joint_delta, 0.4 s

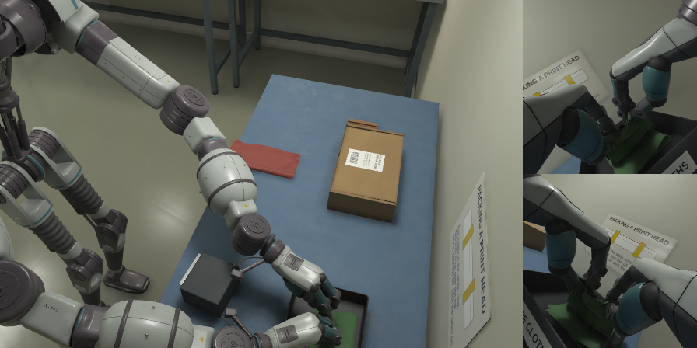R joints 70 39 -70 54 -26 18 92, 961 -293 917, 50 30 -81, 69 43 59, 0, tips 25 66 145, 31 81 158, 5 70 156. L joints 69 0 -72 53 -16 -35 78, 945 -218 920, 56 -16 -81, -78 21 -58, 0, tips 23 -57 149, 31 -74 156, 6 -70 155. Torso joints 545. Base. Camera 950 -732 1939, -20 65 -74, 96 29 0

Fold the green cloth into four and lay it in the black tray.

R479518552556513459475500t503516490i500486497m500498499 L508525504539458519529500t502490496i499506498m500502499 B500500500
